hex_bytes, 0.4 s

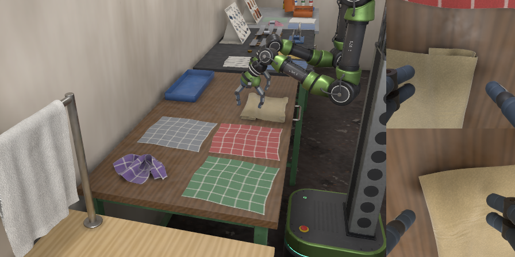R 308 673 1817, 0 100 -1, 96 0 -29, 80, tips 0 -49 146, 12 48 147, -12 48 146. L 241 674 1595, 0 100 -1, -96 0 28, 80, tips 0 49 146, 12 -48 146, -12 -48 147. Base. Camera 1585, -1 45 89, 100 3 0

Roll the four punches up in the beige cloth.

7F07D295980080080053F8007EE8008008158008008118007D181C9588008008005448008128008007EF8008007EB800800800800
